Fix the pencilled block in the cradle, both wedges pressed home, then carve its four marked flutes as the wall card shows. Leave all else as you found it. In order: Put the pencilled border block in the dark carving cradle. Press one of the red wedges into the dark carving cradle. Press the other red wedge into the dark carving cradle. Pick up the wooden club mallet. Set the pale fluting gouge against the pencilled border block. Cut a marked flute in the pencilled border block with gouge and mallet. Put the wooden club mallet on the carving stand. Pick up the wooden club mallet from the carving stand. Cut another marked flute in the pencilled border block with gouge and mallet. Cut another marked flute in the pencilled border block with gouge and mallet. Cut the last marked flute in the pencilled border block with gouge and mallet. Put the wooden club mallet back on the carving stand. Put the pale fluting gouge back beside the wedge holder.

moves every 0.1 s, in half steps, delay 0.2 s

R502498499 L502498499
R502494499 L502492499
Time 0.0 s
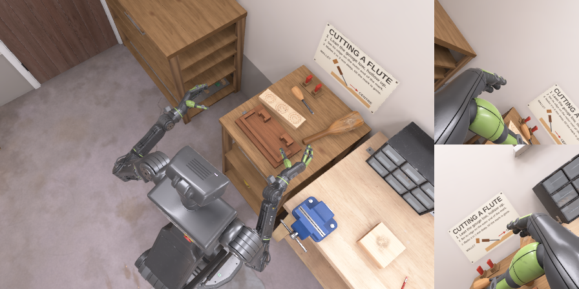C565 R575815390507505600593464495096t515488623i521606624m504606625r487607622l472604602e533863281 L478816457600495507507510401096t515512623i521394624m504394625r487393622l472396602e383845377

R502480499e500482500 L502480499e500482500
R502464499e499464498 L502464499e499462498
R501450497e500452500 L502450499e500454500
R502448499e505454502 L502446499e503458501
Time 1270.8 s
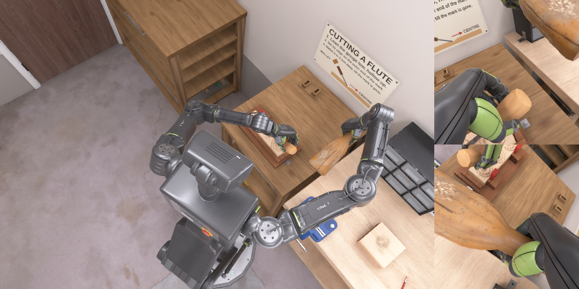C565 R628799391524591466439541568000t514546621i521547624m504546623r488547622l472549609e606749323 L570821395522592467412504452032t515478624i520431626m504432625r488436621l473436609e467797425

L500508504498494501500
L498502501
hold
hold
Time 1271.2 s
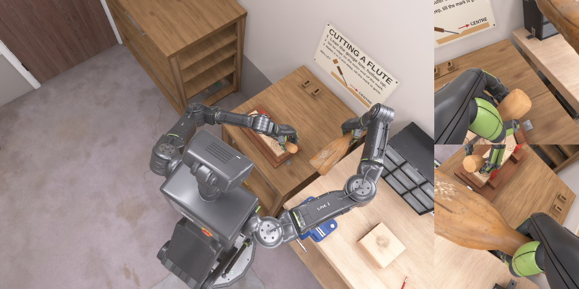C565 R628799391524591466440542568000t514546621i521547624m504546623r488547622l472549609e606749323 L572824397524591467416503446032t515478624i520431626m504432625r488436621l473436609e468799424

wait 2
R493494495496500505500
hold
R494494497
hold
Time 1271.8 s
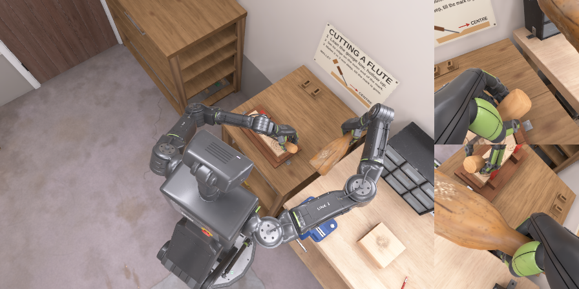C565 R628799391524591466439542568000t514546621i521547624m504546623r488547622l472549609e606749323 L572825397524591467416503445032t515478624i520431626m504432625r488436621l473436609e468800423

hold
L496500500
L495504503
L495506503499500498500
L496504502
L496504502
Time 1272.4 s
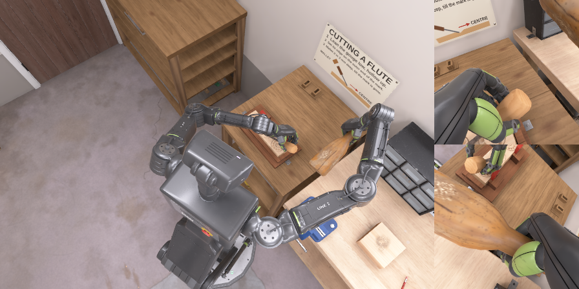C565 R628799391524591465439542568000t514546621i521547624m504546623r488547622l472549609e606749323 L572825397524591467416503445032t515478624i520431626m504432625r488436621l473436609e467800423

L496506502
hold
hold
hold
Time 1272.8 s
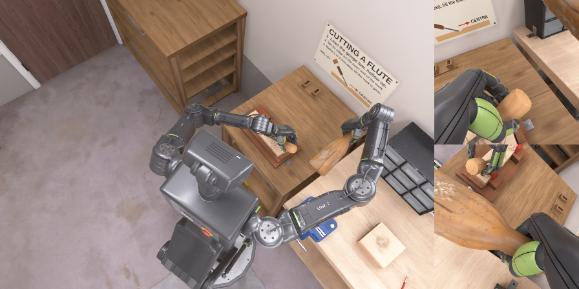C565 R627799391524591465439542568000t514546621i521547624m504546623r488547622l472549609e605749323 L571827398525591466416503446032t515478624i520431626m504432625r488436621l473436609e466801423

L496496497
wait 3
R465532544507520505500 L499498498
R433572591516538505500e491534534
R417586615520544503500t512534479i496466475e483536545 L497500499
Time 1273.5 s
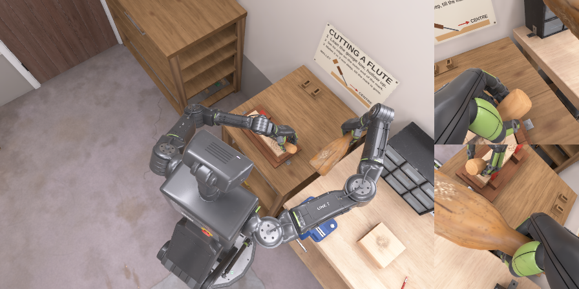C565 R628799391524591465439542568000t514546621i521547624m504546623r488547622l472549609e605749323 L571827397525591466416503445032t515478624i520431626m504432625r488436621l473436609e466801423

R430562594517534502500e484528538
R508478477494494506500e501496497 L497496495499502498500
R584398369475460509500t513537477i497471478l502496498e512464464 Lt509461486i501519494m500510497r500506498
R587400371480464509500t512535478i496469477
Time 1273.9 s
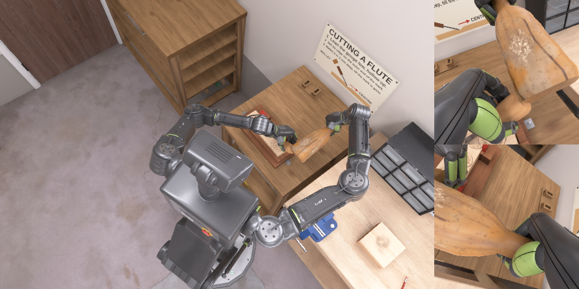C565 R614815410516595472458532585000t513544621i521543623m504546623r488547622l472551610e603755330 L571828399524591467417503445032t510480624i520433625m504432625r488435622l473436609e466801423

R536450435489482508500t512534479i496466476l501498499
R501486488
hold
Ri496466475 Lt506460485r501504499
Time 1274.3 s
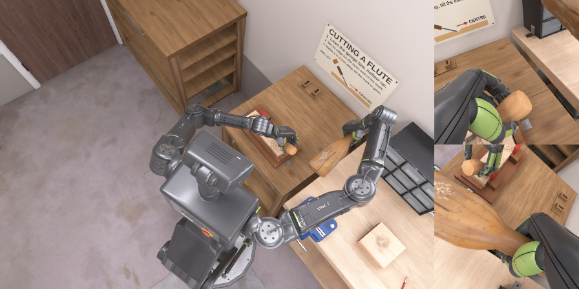C565 R628801389519592465439539569000t513546621i521546624m504546623r488547622l473547608e605750324 L572827396525591466416503446032t513480624i522432626m504433625r487436621l473436609e467801423

L496496500
hold
hold
L498496496
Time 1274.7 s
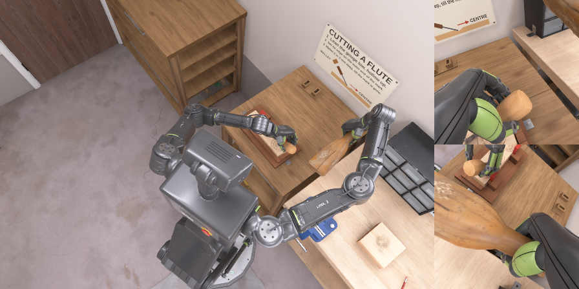C565 R628801391520591464440541569000t513546621i521546624m504546623r488547622l473547608e605749325 L571828398525591466416503446032t514479624i522432626m504432625r488436621l473436609e466801423

R495492496 L498496496
Lt506461486i498521493
hold
R494494497
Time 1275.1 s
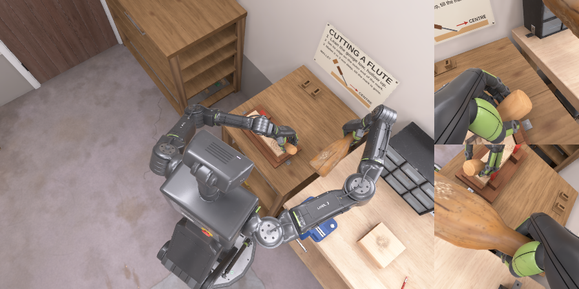C565 R628801390520591464440540569000t513546621i521546624m504546623r488547622l473547608e605749324 L572827397525591466416503446032t515479624i522432626m504432625r488436621l473436609e467801423

hold
Li500523492r500504499
L497490499
L497486499
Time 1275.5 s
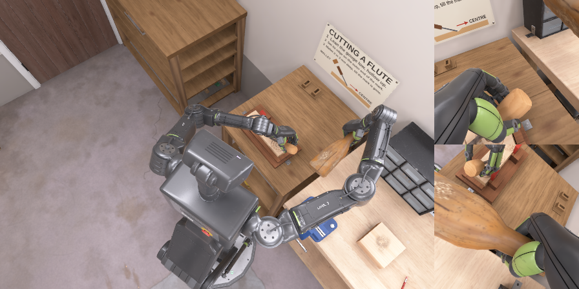C565 R628801390520591464440540569000t513546621i521546624m504546623r488547622l473547608e605749324 L572827397525591466416503446032t517478624i520431626m504432625r488437621l473436609e467801423

L498494501
L497504499t502462486
L496504500
hold
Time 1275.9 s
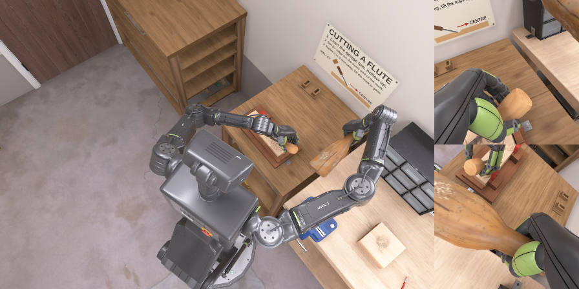C565 R628801390520591464440540569000t513546621i521546624m504546623r488547622l473547608e605749324 L572826397525591466416503446032t517478624i521431626m504432626r487437621l473436609e467801423

hold
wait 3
L495498503
hold
hold
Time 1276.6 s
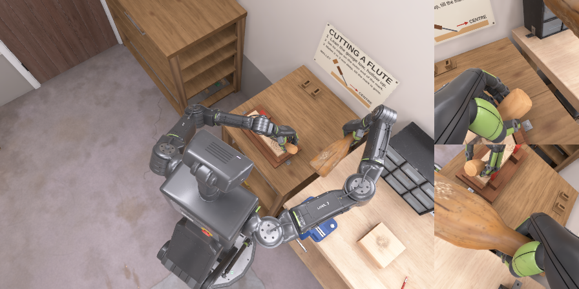C565 R628801390520591464440540569000t513546621i521546624m504546623r488547622l473547608e605749324 L572827397525591466416503446032t517478624i521431626m504432626r487437621l473436609e467801423

hold
L497492499t501462486
L498488501
L498492501
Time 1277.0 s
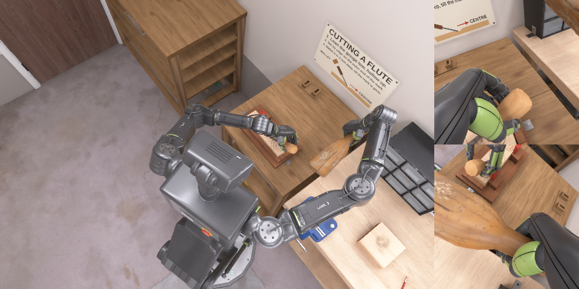C565 R628801390520591464440540569000t513546621i521546624m504546623r488547622l473547608e605749324 L572827397525591466416503446032t517478624i521431626m504432626r487437621l473436609e467801423

L496502500
L495504498
hold
hold
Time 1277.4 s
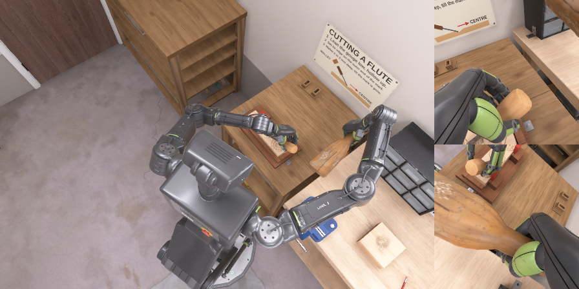C565 R628801390520591464440540569000t513546621i521546624m504546623r488547622l473547608e605749324 L572827398525591466416503446032t516478624i521431626m504432626r487436622l473436609e467801423

L497492499499502503500
L497488499496504505500
L497488499494506506500
L495494498494506506500
L495496498494506506500
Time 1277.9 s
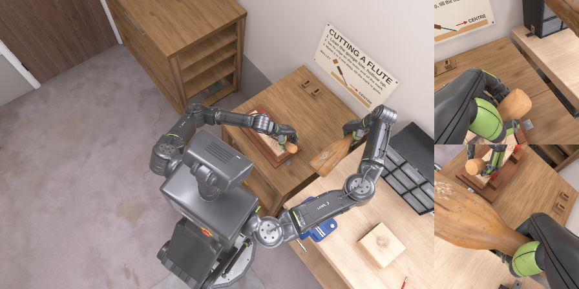C565 R628801390520591464440540569000t513546621i521545624m504546623r488547622l473547608e605749324 L572826398523591465415501447032t516478624i521431626m504432626r487436622l473436609e467800423

L495496498494504506500
L496500500
L496504500
L497504499
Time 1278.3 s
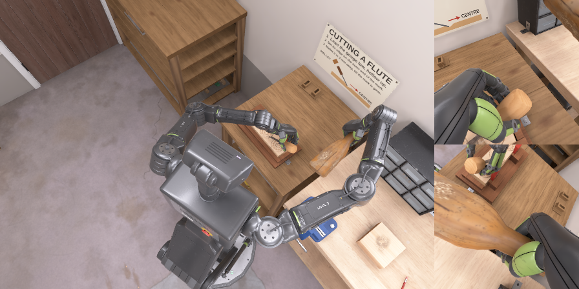C565 R628801390520591464440540569000t513546621i521545624m504546623r488547622l473547608e605749324 L571826397517590459413494451032t516478624i521431626m504432626r487436622l473436609e468798424

hold
L497496499500502500500
hold
hold
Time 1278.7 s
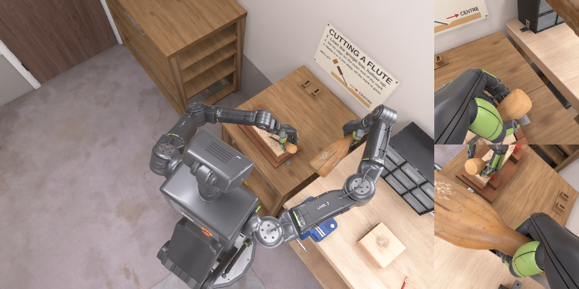C565 R628801390520591464440540569000t513546621i521545624m504546623r488547622l473547608e605749324 L572827397517590459413494451032t516478624i521431626m504432626r487436622l473436609e468799424

R462524548507520501500 L495498498
R430554597516538496500 L496500497
R412574620520544496500t513535478i496468477e483528541
R429558593517534498500
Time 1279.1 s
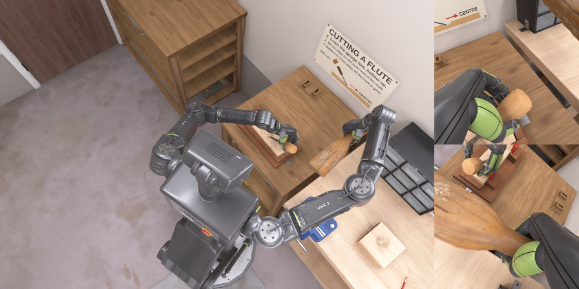C565 R627803393519592465444539573000t513546621i521545623m504546623r488547622l473547608e605750324 L572827397516590459413494452032t516478624i521431626m504432626r487436622l473436609e468799424

R509478475493494504500i496468476
R583396371473460510500t514538477i497472479 Lt508461486i499519494m500510496r501507498
R585400370478466510500t513536478i496470477e512464467 Lt509460485r501507498
R532454437491486509500t513535478i496467476
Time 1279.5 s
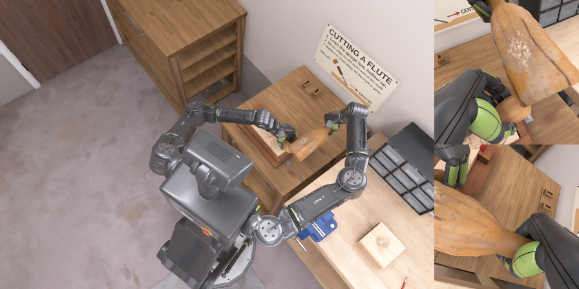C565 R616812407517593468455536582000t513545620i521544623m504546623r488547622l473548608e603754330 L571827399516590459413494451032t510480624i521433625m504432625r487435622l473436609e468799424

R502486487496498505500
Li499522492
hold
R495492496
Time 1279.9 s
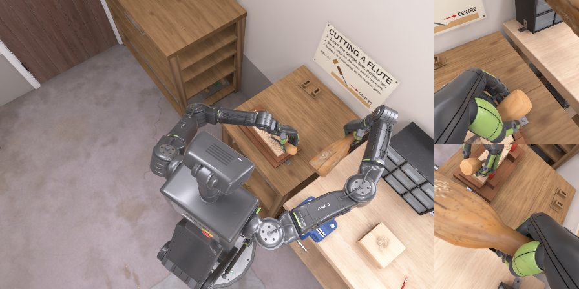C565 R629800390520591464442541571000t513546620i521545623m504546623r488547622l473547608e605749324 L572827396516590459413494452032t515479624i521431626m503433625r488436622l473436609e469799423

hold
hold
L498496496
L498496496
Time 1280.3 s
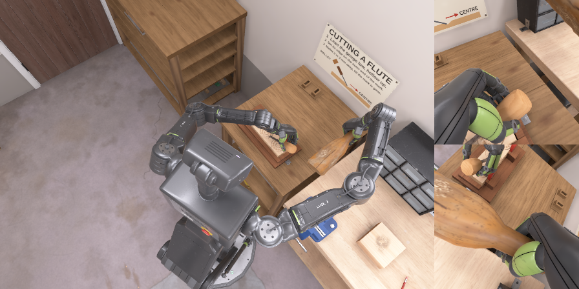C565 R628800391520591463442541570000t513546620i521545623m504546623r488547622l473547608e605749324 L571827398516590459413494452032t515479624i520431626m503433625r488437622l473436609e468799423

L496496497
L496496497
hold
hold
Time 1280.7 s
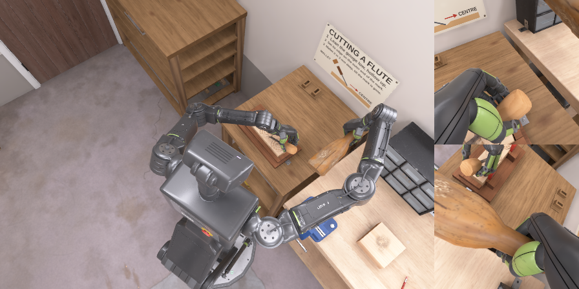C565 R629800390520591463442541571000t513546620i521545623m504546623r488547622l473547608e605749324 L572827397516590459413494452032t515479624i520431626m503433625r488437622l473436609e469799423

L497490499
L498486501
L496492502
L496504500
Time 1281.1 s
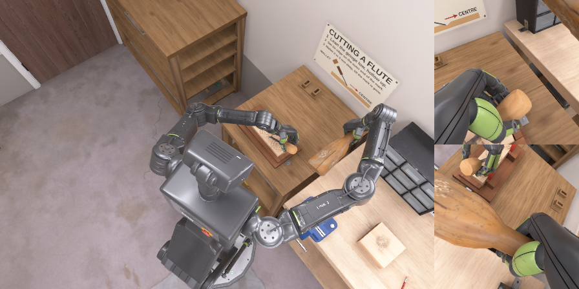C565 R629800390520591463442541571000t513546620i521545623m504546623r488547622l473547608e605749324 L572826397516590459413494452032t515479624i520431626m503433625r488437622l473436609e469799423

hold
hold
hold
Lt503462486
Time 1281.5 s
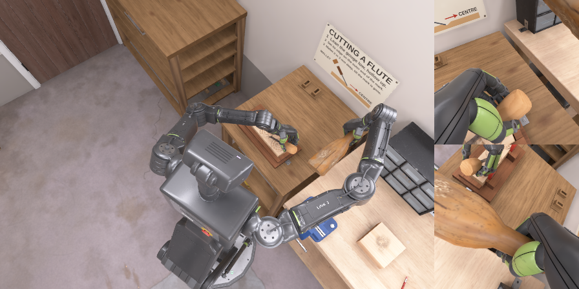C565 R629800390520591463442541571000t513546620i521545623m504546623r488547622l473547608e605749324 L572827397516590459413494452032t515479624i520431626m503433625r488437622l473436609e469799423

hold
L495498503
L496498505
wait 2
R490500503499502503500
R468532542510516501500
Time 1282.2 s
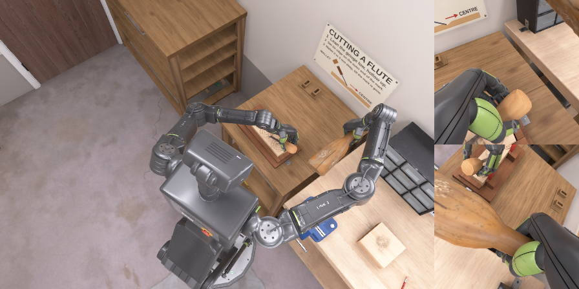C565 R629800390520591463442541571000t513546620i521545623m504546623r488547622l473547608e605749324 L572827398516590459413494452032t515479624i520431626m503433625r488437622l473436609e469799423

R444568585522532499500 L496498497
R426582611526540497500e492536527
R435560590520534499500e488524532 L496500500
R510476476494494506500e502494495
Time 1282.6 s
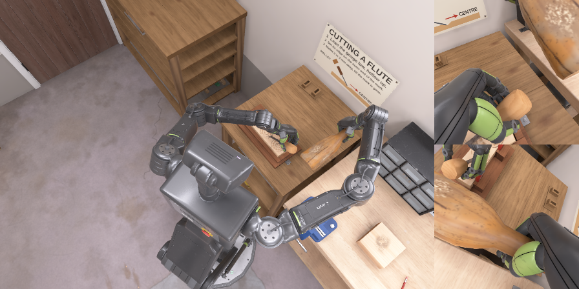C565 R623808399517593469451535580000t513546620i521545623m504546623r488547622l473547608e605753325 L572827397516590459413494452032t515479624i520431626m503433625r488437622l473436609e469799423

R583400371473460510500t514538476i497472479e512466467 Lt510460486i501519494
R586402372479464507500t513536478
R534452436490484507500t513535478i496469477 L501496493
R500486487
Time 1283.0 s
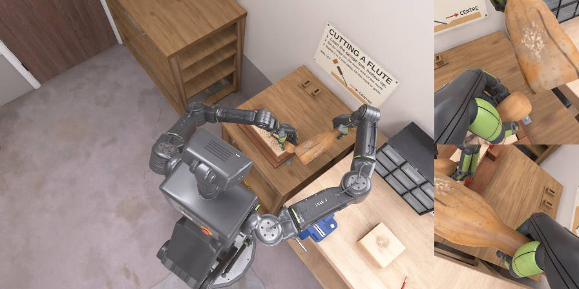C565 R625807398519593468449537577000t513546620i521544623m504546623r488547622l473547608e606752324 L571827398517590459413494452032t513480624i521433625m503433625r488436622l473436609e469799423

hold
R493492504496500505500
R495492498
hold
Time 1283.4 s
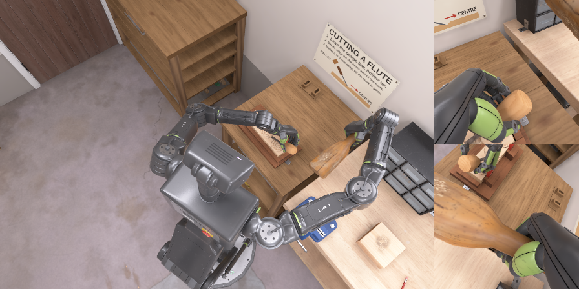C565 R630802390519592466443539572000t513546620i521544623m504546623r488547622l473547608e606750322 L572827397516590459413494452032t515479625i522432626m503433625r488437622l473436609e469799423

hold
Li498521493m501509497
R493492499
R492494502 L497496499
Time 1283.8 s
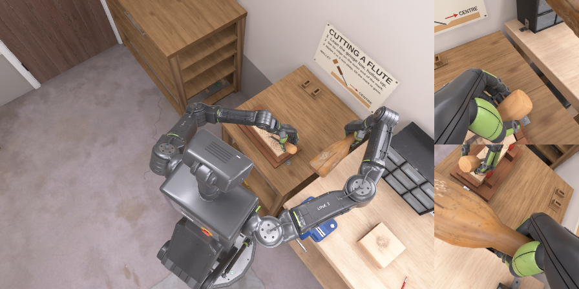C565 R630802390519592466442539572000t513546620i521544623m504546623r488547622l473547608e606750323 L572827397516590459413494452032t515479625i522432626m503433625r488437622l473436609e469799423

R492494502 Le504494503
L496496497
hold
hold
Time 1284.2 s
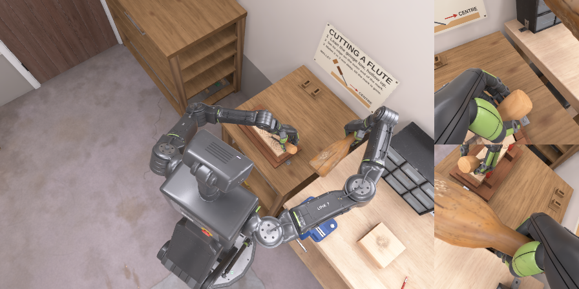C565 R630802391519592466442539572000t513546620i521544623m504546623r488547622l473547608e606750323 L572827397516590459413494452032t515479625i522432626m504433625r488437622l473436609e469798424

L495492498
L493488499
L493492499
L495502498
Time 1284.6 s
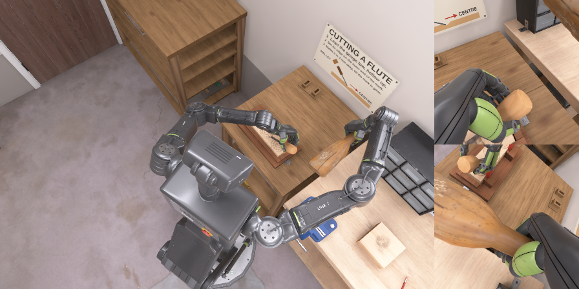C565 R630802390519592466442539572000t513546620i521544623m504546623r488547622l473547608e606750323 L572827397516590459413494452032t515479625i522432626m504433625r488437622l473436609e469798424

L496504497
hold
L497498499
hold
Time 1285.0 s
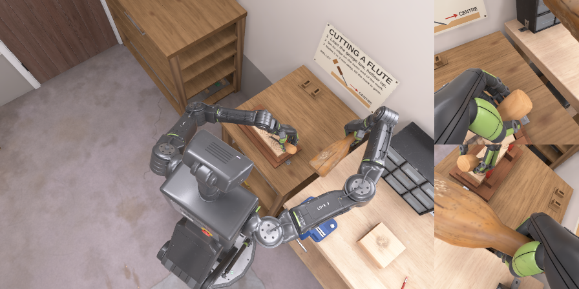C565 R630802391519592466442539572000t513546620i521544623m504546623r488547622l473547608e606750323 L571827397516590459413494452032t515479625i522432626m504433625r488437622l473436609e468798424

hold
hold
L496496500
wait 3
L496492500
L496488500
L496492500
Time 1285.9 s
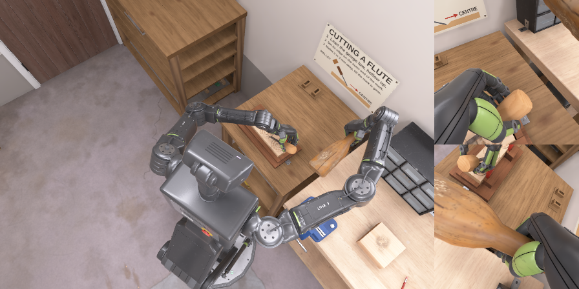C565 R630802390519592466442539572000t513546620i521544623m504546623r488547622l473547608e606750323 L571827397516590459413494452032t515479625i522432626m504433625r488437622l473436609e468798424

L495502498
L496504497
hold
L497498499
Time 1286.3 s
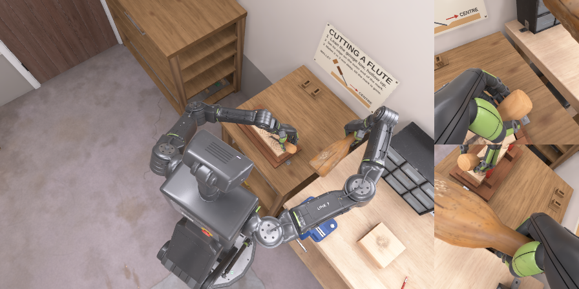C565 R630802390519592466442539572000t513546620i521544623m504546623r488547622l473547608e606750323 L571826397516590459413494452032t515479625i522432626m504433625r488437622l473436609e468798424

hold
L496496500
L496490500
L496486500
L496494500
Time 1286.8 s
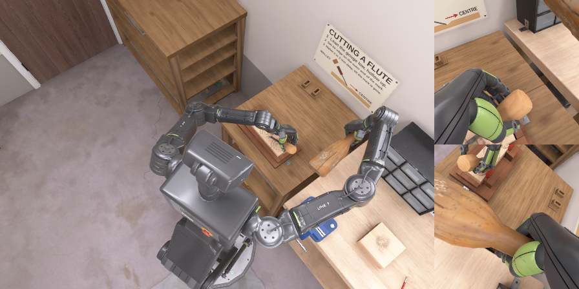C565 R630802390519592466442539572000t513546620i521544623m504546623r488547622l473547608e606750323 L571827397516590459413494452032t515479625i522432626m504433625r488437622l473436609e468798424

L496504497
hold
hold
hold
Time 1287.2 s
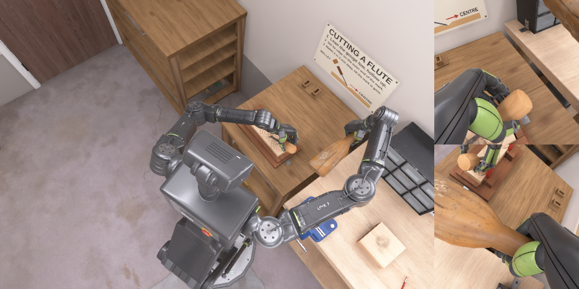C565 R630802390519592466442539572000t513546620i521544623m504546623r488547622l473547608e606750323 L571826397516590459413494452032t515479625i522432626m504433625r488437622l473436609e468798424

L496492500
L496488500
L496494500
L496502500
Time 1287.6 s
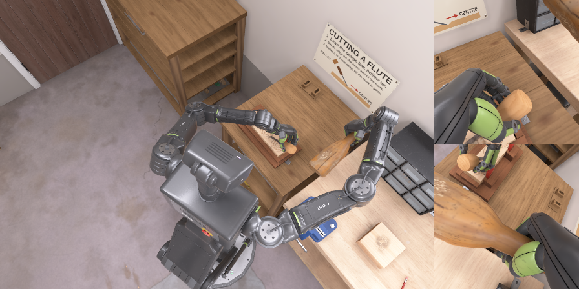C565 R630802390519592466442539572000t513546620i521544623m504546623r488547622l473547608e606750323 L571826397516590459413494452032t515479625i522432626m504433625r488437622l473436609e468798424

L497504499
L497500499
hold
hold
